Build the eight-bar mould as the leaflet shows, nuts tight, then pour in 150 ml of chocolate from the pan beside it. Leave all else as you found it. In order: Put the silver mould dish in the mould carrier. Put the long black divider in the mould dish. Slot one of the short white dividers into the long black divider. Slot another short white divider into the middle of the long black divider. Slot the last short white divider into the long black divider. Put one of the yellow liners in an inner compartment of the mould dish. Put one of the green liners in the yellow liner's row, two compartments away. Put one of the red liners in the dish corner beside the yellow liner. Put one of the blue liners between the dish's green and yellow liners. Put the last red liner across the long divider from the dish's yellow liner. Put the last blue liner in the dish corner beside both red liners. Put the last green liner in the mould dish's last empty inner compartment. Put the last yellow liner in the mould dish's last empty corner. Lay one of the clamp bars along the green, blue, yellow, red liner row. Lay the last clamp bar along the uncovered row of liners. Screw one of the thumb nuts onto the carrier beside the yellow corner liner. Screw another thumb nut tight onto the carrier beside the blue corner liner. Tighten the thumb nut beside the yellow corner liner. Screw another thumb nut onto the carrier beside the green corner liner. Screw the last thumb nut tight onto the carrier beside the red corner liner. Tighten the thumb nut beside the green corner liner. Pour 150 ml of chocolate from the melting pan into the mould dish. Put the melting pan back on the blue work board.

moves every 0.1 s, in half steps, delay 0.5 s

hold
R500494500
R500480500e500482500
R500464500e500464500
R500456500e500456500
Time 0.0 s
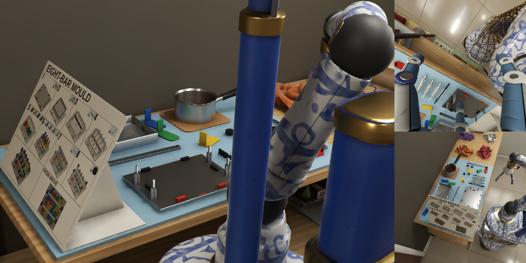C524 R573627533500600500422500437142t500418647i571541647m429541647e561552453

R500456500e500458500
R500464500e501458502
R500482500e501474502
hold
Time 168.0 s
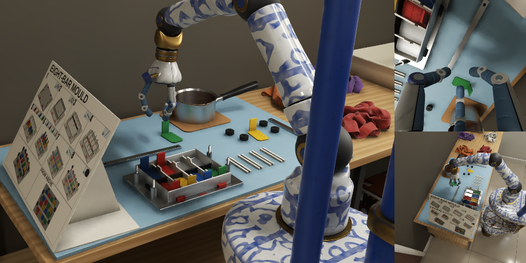C524 R477644605493600494444501583041t500471646i524514647m475514646e529557547

R497528515
R499516503
R500506500
hold
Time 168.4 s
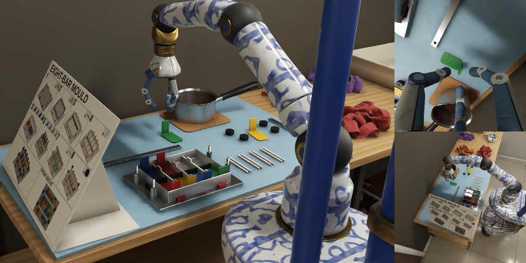C524 R478648624500600499439501579041t500471646i524514647m475514646e523574558

hold
hold
R502514499t500504500i496498500m504498500
R504528495
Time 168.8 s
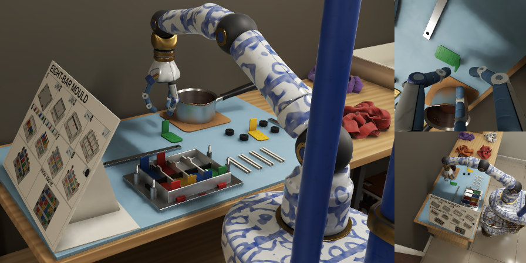C524 R477652626501600500439501579041t500471646i524514647m475514646e523576560

R504532495t500504500i496497500m504498500
R503528496t500504500i496497500m504498500
R501524497500498500500t500504500i496497500m504498500
R501518497t500504500i495498500m504498500
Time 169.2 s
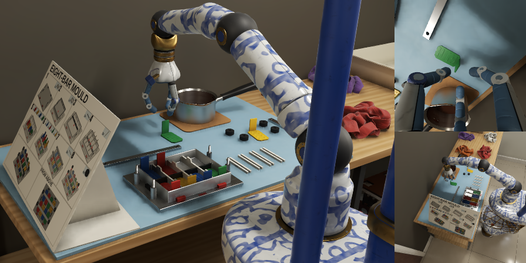C524 R478653626501600500439500579040t500472646i524514647m476514646e523576560

R502512499t500504500i495498500m504497500
R500508500t500504500i495498500m504497500
Rt500504500i495497500m504497500
Rt500504500i495497500m504498500
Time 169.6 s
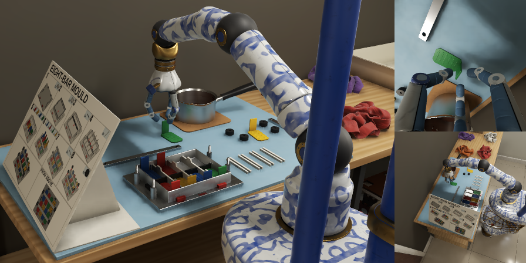C524 R478659625501600500438500579029t500477646i519511647m481511646e523577560

Rt500504500i495497500m504498500
Rt500504500i495497499m504498500
Rt500504500i495497499m504498500
Rt500504500i495497500m504497500
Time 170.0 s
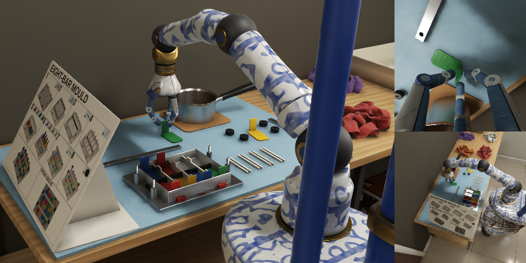C524 R478661625501600500438501578018t500482646i514508647m485508647e522577560

Rt500500501i498499500m504497500
R500496500t500499500i501500500m505497500
R500480500m505497499
R503462494501500502500t500508497i491494495m508495495
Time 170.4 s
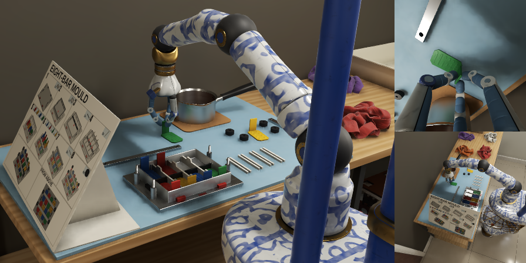C524 R478661625501600500438500578008t500487646i508505647m489506647e522577560

R509444467501502506500t500519491i478487485m519489485
R516434438501504511500t500528483i468482472m529483473
R523440414503504517500t500528481i467481469m531482470
R529454397502504520500
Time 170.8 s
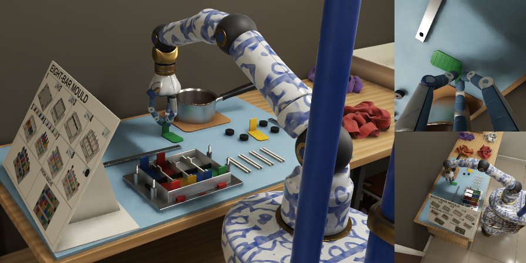C524 R478660625500600500438500578005t500486647i508505647m493504648e523576560

R532466386502504520500
R531474384500504521500
R531482387500504521500
R530488389499504519500
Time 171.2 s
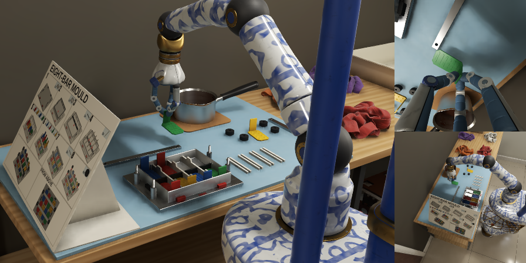C524 R481647613492600502440493580000t500490646i505504646m495503646e530558549

R527498400498504517500
R523510418498504513500
R512522452
R504526479498500501500
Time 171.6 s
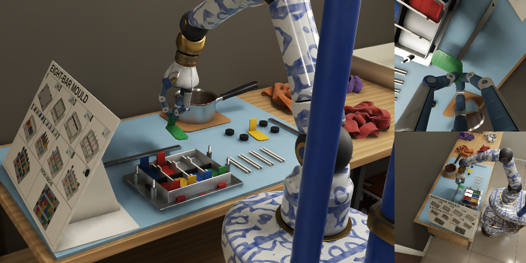C524 R487641589477597506445482581000t500490646i505504646m495504646e545540528

R502518495
hold
R500500500
hold
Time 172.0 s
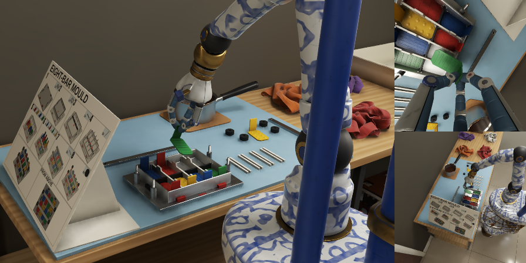C524 R491643571468594507449476583000t500490646i505504646m495504646e553535516

hold
hold
R497500502503496501500
R494502501506492499500
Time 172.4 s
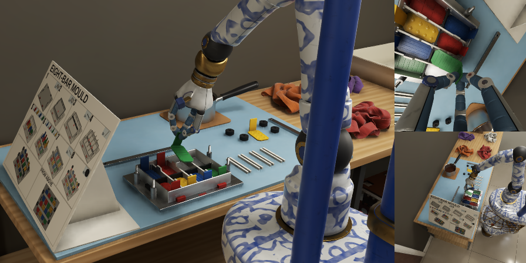C524 R492645571468594507449477583000t500490646i505504646m495504646e553535517

R496510500
R498516501
R500516500
R500512500
R504510503
